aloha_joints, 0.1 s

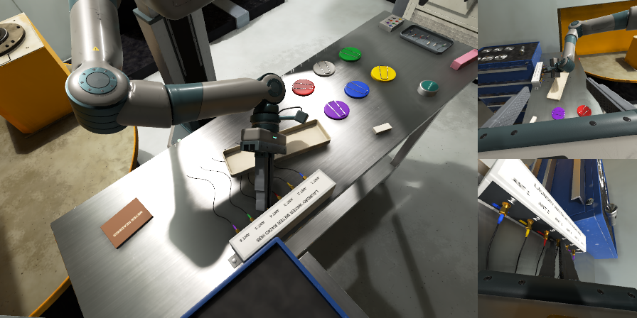R joints 81 32 -106 102 -154 105 60, 725 -312 33, 59 -64 -49, -5 -64 77, 8. L joints 59 32 -18 86 -69 96 -42, 646 163 292, -6 -92 -38, -100 4 5, 128. Torso joints 675. Camera 901 -471 600, -46 30 -84, 67 74 -10
[1.030, 0.560, -0.317, 1.496, -1.206, 1.668, -0.730, 1.00, 1.421, 0.566, -1.846, 1.788, -2.680, 1.834, 1.047, 0.06, 0.675]

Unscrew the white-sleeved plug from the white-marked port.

[1.029, 0.560, -0.317, 1.497, -1.206, 1.667, -0.730, 1.00, 1.426, 0.576, -1.840, 1.797, -2.665, 1.820, 1.055, 0.14, 0.676]
